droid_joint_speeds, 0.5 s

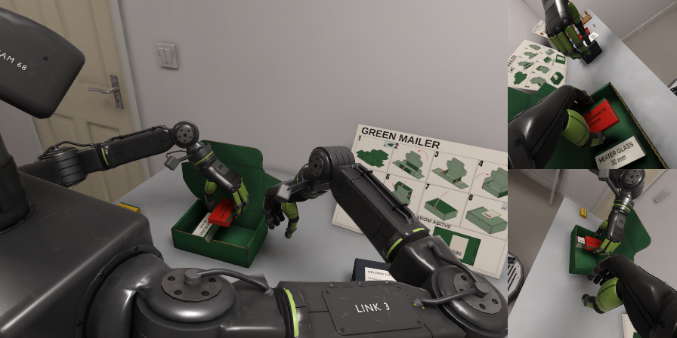R joints 71 53 -66 108 93 -67 -18, 454 -147 982, -1 0 -100, 37 93 -1, 30, tips 15 24 125, 21 69 126, 4 69 125, -13 70 122, -28 72 110. L joints 68 27 -66 84 89 -70 -34, 509 32 933, -1 1 -100, -12 99 2, 50, tips 16 -13 124, 21 -78 125, 4 -77 125, -12 -77 122, -27 -90 109. Torso joints 425. Base. Camera -121 -380 1488, 77 40 -50, 45 -89 -1

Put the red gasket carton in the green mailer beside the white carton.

[0.00, 0.00, 0.00, 0.00, 0.00, 0.00, 0.00, 0.69, 0.000, 0.000, 0.000, 0.000, 0.000, 0.000, 0.000, 0.000, 0.000, 0.000, 0.000, 0.000, 0.000, 0.000, 0.000, -0.22, -0.15, -0.09, -0.25, -0.11, 0.22, -0.22, 0.63, 0.000, 0.000, 0.000, 0.000, 0.000, 0.000, 0.000, 0.000, 0.000, 0.000, 0.000, 0.000, 0.000, 0.000, 0.000, -0.001, 0.000, 0.000, 0.000]
